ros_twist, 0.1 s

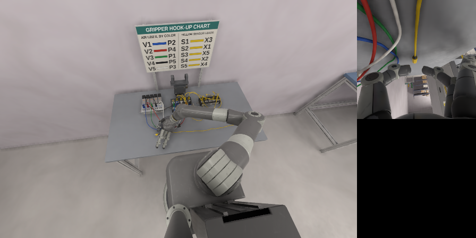R 433 235 883, -13 68 -72, -99 -4 14, 24, tips 0 -25 158, 30 116 164, 0 23 160, -30 124 157. Base. Camera 7 146 1763, 51 -8 -86, -15 -99 0

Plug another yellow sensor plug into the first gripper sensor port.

twist: {linear: {x: 0.005, y: 0.003, z: -0.066}, angular: {x: 0.00, y: 0.01, z: -0.13}}
gripper: {position: 0.024}
thumb: {thumb_x: 0.000, thumb_y: 0.000, thumb_z: 0.000}
index: {index_x: 0.000, index_y: 0.000, index_z: 0.000}
middle: {middle_x: 0.000, middle_y: 0.000, middle_z: 0.000}
ring: {ring_x: 0.000, ring_y: 0.000, ring_z: 0.000}
cmd_vel: {linear: {x: 0.000, y: 0.000}, angular: {z: 0.00}}
